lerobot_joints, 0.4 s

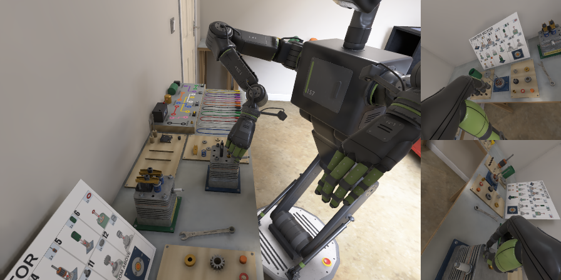R joints 105 25 -121 127 40 -55 70, 406 -20 131, 19 -15 -97, 65 76 1, 0, tips 15 36 123, 16 59 125, 6 44 70, -10 40 62, -21 40 56. L joints 54 71 -15 123 76 -102 37, 405 344 339, 0 0 -100, -100 0 0, 96, tips 15 12 123, 21 -106 124, 4 -106 125, -13 -107 122, -28 -104 102. Torso joints 445. Base. Camera 780 530 652, -36 -74 -56, -90 43 2
{"right_j1.pos": 105.1, "right_j2.pos": 25.2, "right_j3.pos": -121.1, "right_j4.pos": 126.5, "right_j5.pos": 40.2, "right_j6.pos": -54.7, "right_j7.pos": 69.7, "right_grip.pos": 0, "right_thumb_x.pos": 15.1, "right_thumb_y.pos": 36.2, "right_thumb_z.pos": 123.3, "right_index_x.pos": 15.7, "right_index_y.pos": 59.0, "right_index_z.pos": 125.2, "right_middle_x.pos": 6.3, "right_middle_y.pos": 43.9, "right_middle_z.pos": 69.8, "right_ring_x.pos": -10.1, "right_ring_y.pos": 40.0, "right_ring_z.pos": 62.0, "right_little_x.pos": -21.4, "right_little_y.pos": 39.8, "right_little_z.pos": 55.9, "left_j1.pos": 54.2, "left_j2.pos": 70.6, "left_j3.pos": -15.5, "left_j4.pos": 123.3, "left_j5.pos": 75.7, "left_j6.pos": -102.2, "left_j7.pos": 37.3, "left_grip.pos": 100, "left_thumb_x.pos": 15.0, "left_thumb_y.pos": 12.0, "left_thumb_z.pos": 123.1, "left_index_x.pos": 21.1, "left_index_y.pos": -105.7, "left_index_z.pos": 124.2, "left_middle_x.pos": 4.0, "left_middle_y.pos": -106.2, "left_middle_z.pos": 125.3, "left_ring_x.pos": -12.6, "left_ring_y.pos": -106.9, "left_ring_z.pos": 121.5, "left_little_x.pos": -28.2, "left_little_y.pos": -104.4, "left_little_z.pos": 102.2, "t1.pos": 445.0, "forward.pos": 0.0, "left.pos": 0.0, "turn_left.pos": 0.0}

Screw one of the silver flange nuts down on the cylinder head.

{"right_j1.pos": 99.4, "right_j2.pos": 10.6, "right_j3.pos": -112.8, "right_j4.pos": 118.8, "right_j5.pos": 53.8, "right_j6.pos": -90.1, "right_j7.pos": 103.7, "right_grip.pos": 0, "right_thumb_x.pos": 16.9, "right_thumb_y.pos": 46.7, "right_thumb_z.pos": 119.5, "right_index_x.pos": 17.6, "right_index_y.pos": 46.9, "right_index_z.pos": 120.2, "right_middle_x.pos": 6.3, "right_middle_y.pos": 43.9, "right_middle_z.pos": 65.9, "right_ring_x.pos": -10.0, "right_ring_y.pos": 41.0, "right_ring_z.pos": 57.5, "right_little_x.pos": -21.1, "right_little_y.pos": 40.6, "right_little_z.pos": 52.5, "left_j1.pos": 54.4, "left_j2.pos": 70.5, "left_j3.pos": -15.6, "left_j4.pos": 123.3, "left_j5.pos": 75.8, "left_j6.pos": -102.4, "left_j7.pos": 37.4, "left_grip.pos": 100, "left_thumb_x.pos": 15.0, "left_thumb_y.pos": 12.0, "left_thumb_z.pos": 123.1, "left_index_x.pos": 21.1, "left_index_y.pos": -105.6, "left_index_z.pos": 124.2, "left_middle_x.pos": 4.0, "left_middle_y.pos": -106.2, "left_middle_z.pos": 125.3, "left_ring_x.pos": -12.6, "left_ring_y.pos": -106.9, "left_ring_z.pos": 121.5, "left_little_x.pos": -28.2, "left_little_y.pos": -104.4, "left_little_z.pos": 102.2, "t1.pos": 444.5, "forward.pos": -0.1, "left.pos": 0.0, "turn_left.pos": 0.0}
